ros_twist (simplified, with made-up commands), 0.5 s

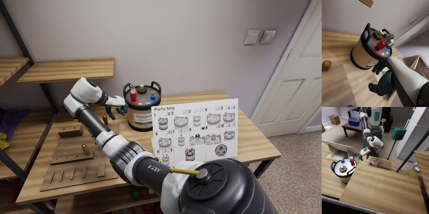R 529 -434 190, -6 -1 -100, -18 -98 2, 34, tips 15 22 125, 24 71 125, 7 71 125, -10 40 66, -22 39 60. Base. Head -56 38. Camera 54 -76 699, 42 -65 -63, -83 -56 2

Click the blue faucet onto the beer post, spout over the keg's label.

twist: {linear: {x: -0.029, y: 0.163, z: -0.136}, angular: {x: 0.01, y: -0.09, z: 0.08}}
gripper: {position: 0.034}
thumb: {thumb_x: 0.000, thumb_y: 0.000, thumb_z: 0.000}
index: {index_x: 0.000, index_y: 0.000, index_z: 0.000}
middle: {middle_x: 0.000, middle_y: 0.000, middle_z: 0.000}
ring: {ring_x: 0.000, ring_y: 0.000, ring_z: 0.000}
little: {little_x: 0.000, little_y: 0.000, little_z: 0.000}
cmd_vel: {linear: {x: 0.000, y: 0.000}, angular: {z: 0.000}}
head: {pan: 0.00, tilt: 0.00}
